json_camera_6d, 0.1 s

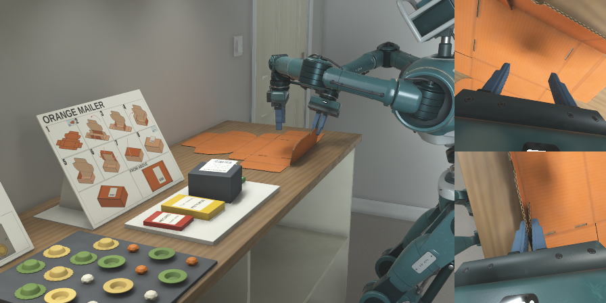R 322 -74 2094, -35 94 -5, -89 -31 35, 8. L 186 -99 2009, 4 94 34, -22 34 -91, 72. Base. Camera 548, 0 -96 -27
{"right": {"position": [0.322, -0.074, 2.094], "rotation": [-0.309, -0.162, -0.937, -0.886, -0.310, 0.345], "gripper": 0.008}, "left": {"position": [0.186, -0.099, 2.009], "rotation": [0.974, 0.037, -0.226, -0.225, 0.336, -0.915], "gripper": 0.072}, "base": [0.000, 0.000, 0.000]}

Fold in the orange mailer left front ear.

{"right": {"position": [0.328, -0.073, 2.092], "rotation": [-0.308, -0.161, -0.938, -0.889, -0.303, 0.344], "gripper": 0.000}, "left": {"position": [0.199, -0.107, 1.970], "rotation": [0.996, -0.088, -0.012, 0.024, 0.405, -0.914], "gripper": 0.060}, "base": [0.000, 0.000, 0.000]}
